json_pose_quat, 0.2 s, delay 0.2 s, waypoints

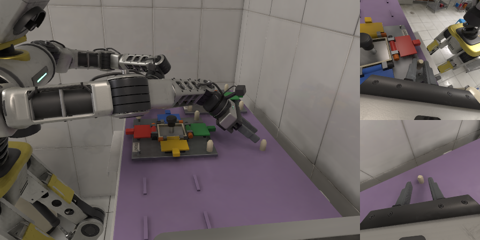R 706 -49 63, 78 -20 -59, -25 -97 0, 42. L 361 129 70, -41 -70 -58, -86 50 0, 17. Base. Camera 378 -732 461, 13 89 -44, 99 -13 3
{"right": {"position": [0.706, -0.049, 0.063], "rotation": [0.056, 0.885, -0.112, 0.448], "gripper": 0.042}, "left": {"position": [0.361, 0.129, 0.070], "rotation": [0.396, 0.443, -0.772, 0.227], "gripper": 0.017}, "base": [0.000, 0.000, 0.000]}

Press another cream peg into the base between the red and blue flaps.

{"right": {"position": [0.707, -0.049, 0.058], "rotation": [0.059, 0.884, -0.115, 0.449]}, "left": {"position": [0.361, 0.129, 0.071], "gripper": 0.000}}
